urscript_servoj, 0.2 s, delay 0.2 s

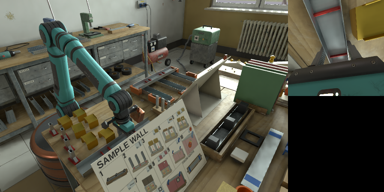R joints 19 11 107 0 62 -88, 692 -218 17, 0 0 -100, -93 36 -1, 59. Base. Camera 1058 -745 664, -36 76 -53, 91 41 -4
servoj([0.3319, 0.1884, 1.8601, 0.0003, 1.0841, -1.5330])
rq_move(117)
set_base([0.000, 0.000, 0.0000])

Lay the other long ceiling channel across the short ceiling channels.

servoj([0.3244, 0.1536, 1.7963, 0.0009, 1.1835, -1.5340])
rq_move(140)
